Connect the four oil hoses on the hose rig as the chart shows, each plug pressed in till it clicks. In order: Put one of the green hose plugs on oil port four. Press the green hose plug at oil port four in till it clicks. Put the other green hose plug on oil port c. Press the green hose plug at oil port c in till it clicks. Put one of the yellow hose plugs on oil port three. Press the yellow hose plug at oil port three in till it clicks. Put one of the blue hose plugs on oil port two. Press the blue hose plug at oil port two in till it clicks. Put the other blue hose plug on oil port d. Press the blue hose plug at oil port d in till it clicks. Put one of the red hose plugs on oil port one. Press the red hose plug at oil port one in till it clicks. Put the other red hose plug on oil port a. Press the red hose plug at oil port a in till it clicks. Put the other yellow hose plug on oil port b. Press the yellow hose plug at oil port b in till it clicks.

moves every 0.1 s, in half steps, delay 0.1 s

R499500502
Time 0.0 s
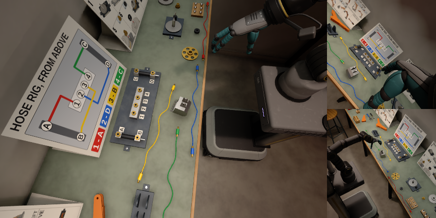C568 R551592336500600500400500508081t513490603i518589604m503590605e655544340

Rm500499500
Ri498500500m500484499
Ri496500500m500463488
Ri496500500m501454468
Ri497500500m502466463
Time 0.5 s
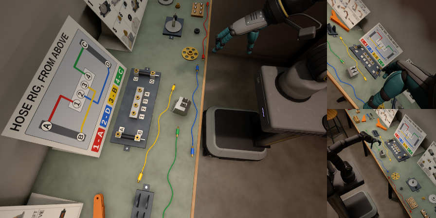C568 R551592336500600500400500508073t513490603i515589604m503561599e655544340

R498500501
hold
Rm500499494
hold
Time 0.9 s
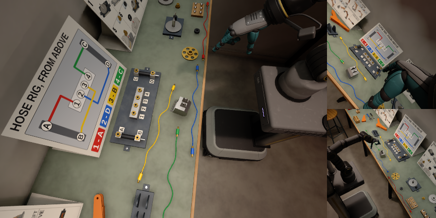C568 R551592336500600500400500508061t513489603i513589604m505537566e655544340

B501505500
B505516500
B510531500
B513544500
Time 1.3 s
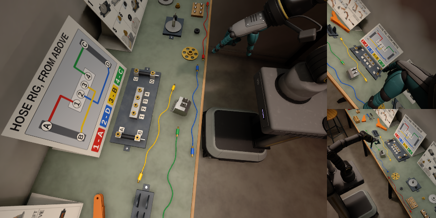C568 R550592333500600500400500508061t513489603i513589604m505536563e654544338

B515552500
B515552500
B514546500
B511535500
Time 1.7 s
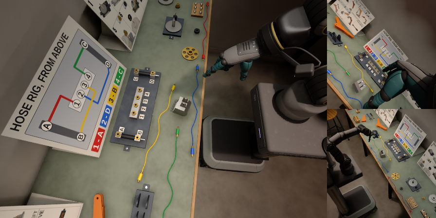C568 R541592311500600500400500508061t513489603i513589604m505536563e647544318

B506520500
hold
hold
hold
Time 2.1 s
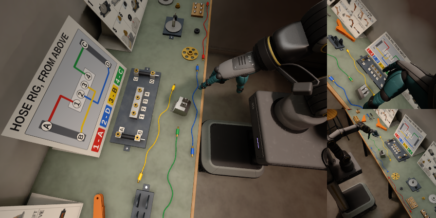C568 R539592305500600500400500508061t513489603i513589604m505536563e643544309

hold
hold
hold
R498502501
R493512498504500493500t500506501i500495501
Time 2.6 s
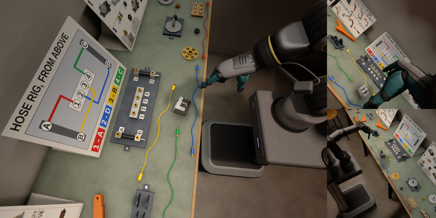C568 R539592305500600500400500508061t513489603i513589604m505536563e643544309

R485526491509500485500t500509500i500490498
R473548482516502475500t500512495i500487493
R462570473525500469500t500513488i500487486
R452596465535500468500t500511487i500490489
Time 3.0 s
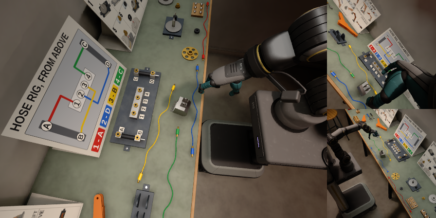C568 R536598303509599507401509509041t513502602i513575600m505536563e638543308

R444614459542498472500t500510491i500490494
R440624454548498485500t501510496i501490499
R442628451549498500500i501495500
R444628451551498514500i500496500
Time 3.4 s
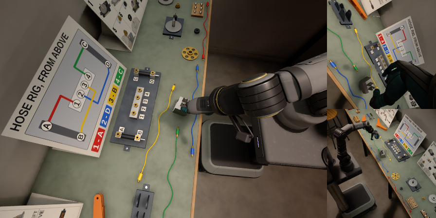C568 R528617296524592531403521513022t514515591i514561592m505536563e615542306

R449626453549498522500
R456620458545498523500i500499500
R465614468539500521500t500501500
R476596479528500513500t499499500i500498500
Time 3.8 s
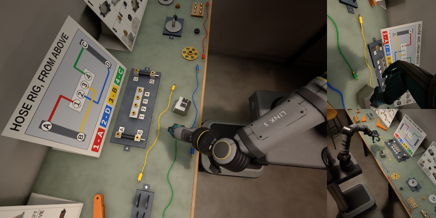C568 R519638289515581556402506517018t514518590i514559592m505536563e594550297

R484578488519500508500t500504499i501494498m500500498
R493554496511500501500t500501500i500501500m500500499
R498536501506500500500i500502500
R499518502m500500501
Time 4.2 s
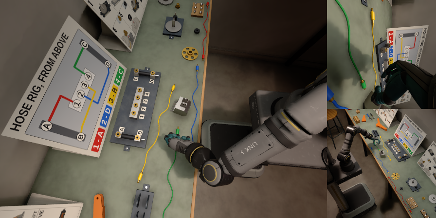C568 R516651287512575565402501518015t514520590i514558591m505536562e584560289

hold
hold
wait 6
R500506508
R502514516
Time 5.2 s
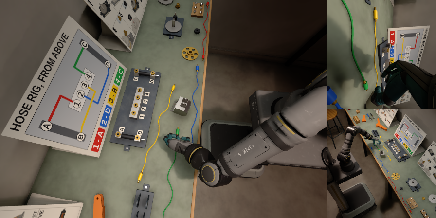C568 R516652287512574566402500517016t514519590i514559591m505536562e583562288

R505526526500498500500
R506536531
R507542533
R506542530
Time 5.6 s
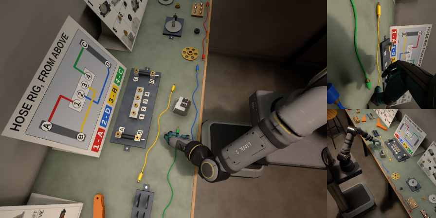C568 R517656290511574566401500517016t514519590i514559591m505536562e582562288

R506538521
R504530514
R500522508
R499516504
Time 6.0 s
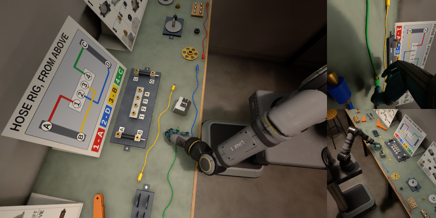C568 R517663294511574566401500517016t514519590i514559591m505536562e580565288

hold
hold
hold
Rt500503500i500498500
Rt500505500i500496500
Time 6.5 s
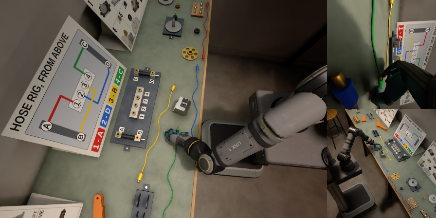C568 R517665295511574566401500516016t514519590i514559591m505536562e579566288

Ri500496500
Rt501503500i501495500
Ri501495500
Rt500502500i500495500
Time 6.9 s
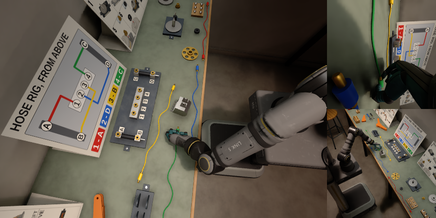C568 R517665295511574566401500517009t514524590i515554591m505536562e579566288

Rt500502500i500495500
Rt500503500i500495500
Rt500503500i500495500
Rt500500499i500499499
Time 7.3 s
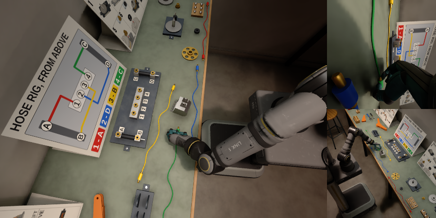C568 R517665295511574566401500517004t514526591i515549592m505536562e579566288

Rt501504497i501495497m500500498
Rt501509495i502491494m500500497
Rt501505498i501495498
Rt500503499i500496498m500500497
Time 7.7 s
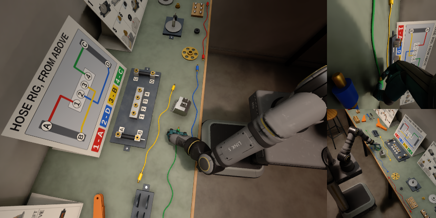C568 R517665295511574566401500517003t515527590i515548591m505536560e579566288

hold
Ri501496498m500500497
Rt500505498i501495498
hold
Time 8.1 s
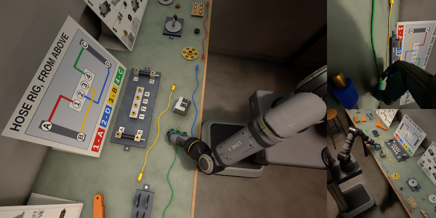C568 R517665295511574566401500517003t515527590i515548591m505536557e579566288

R501498502m500500498
R501492502
R501482502
R499466502498500501500t501505498m500501498
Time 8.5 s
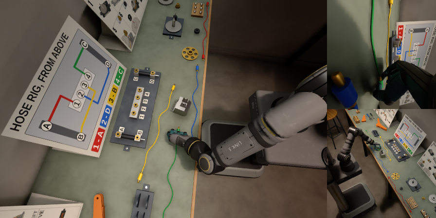C568 R517665295511574566401500517003t514527590i515548592m505536555e579566288

R499448504495500503500
R498428509486504508500
R496412516476508512500
R493400522464514520500t500507498i501494497
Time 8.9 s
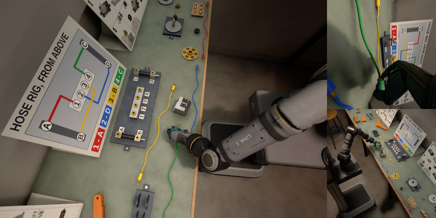C568 R517655295510578562402498518004t515527590i515548592m505537553e583561290

R491394529453516527500t500508497i501492496
R488400540446520531500t501509496i502491495
R484412556444520531500t501510496
R476432574442520532500t501511495i502489494
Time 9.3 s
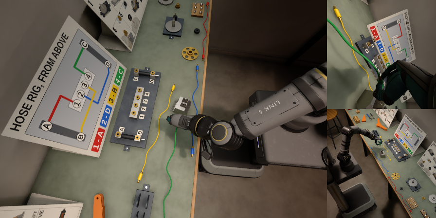C568 R515639300501593537405490529003t514527590i516548592m505537553e596549299

R471450588442520532500t501507497i500493496
R466466600440520532500t501504498i499495497
R461476603443520534500
R452488601443522534500
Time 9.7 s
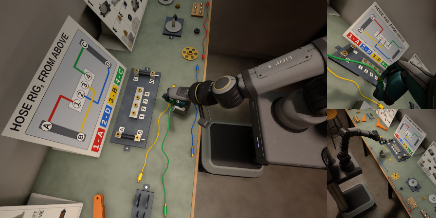C568 R509630313486599504411486544003t514527590i515548592m505537553e605545306

R442500594443522534500t501506498i501494497
R431512584441520534500t501508497i501493496
R421522576441520534500t502509496i502492495
R414528568443520534500t502510496i502491495
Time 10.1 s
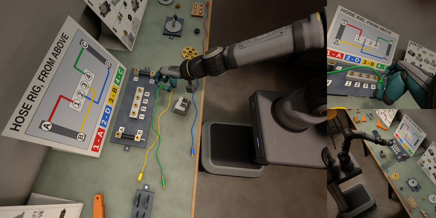C568 R498631328466590473421488560003t514527590i515548592m505537553e600547311

R413534562444520531500t501511495i502490493
R420544550452518529500t501511495i501489493
R431552537459514525500
R447558518472510518500
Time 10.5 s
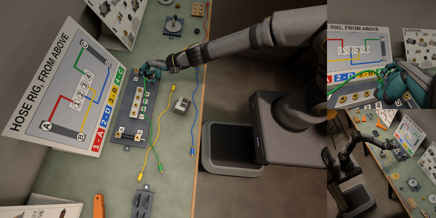C568 R482637337446568450430497572002t514528590i519547591m505537553e583559319

R462556506482506511500
R476548496
R486536493497502503500t503508496i498491494
Rt503505498i497494496
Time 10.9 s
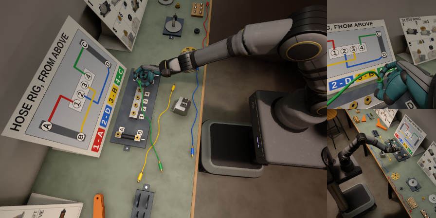C568 R477645338442562446432500573002t513528590i519547591m505537553e577565321

Rt504504499i498495497
R500502500
R500500500i501495498
Rt500505498
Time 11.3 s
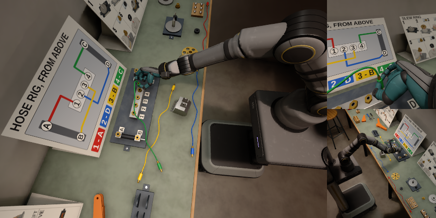C568 R476647337442561447432500574003t516527590i516547591m505537553e575567321

hold
hold
hold
R499500498
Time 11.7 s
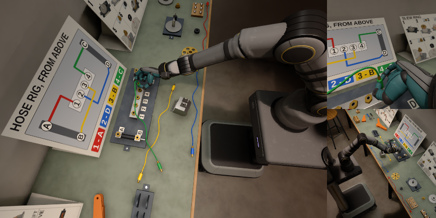C568 R476647337442561447432500574003t516527590i516548592m505537553e575567321

hold
hold
hold
hold
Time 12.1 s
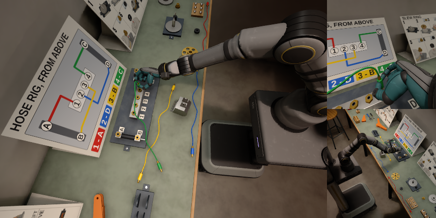C568 R476647337442561447432500574003t516527590i516548592m505537553e575567321

R501502502499500504500
R499504502500500508500
R498510501501500510500
R498514501501500512500
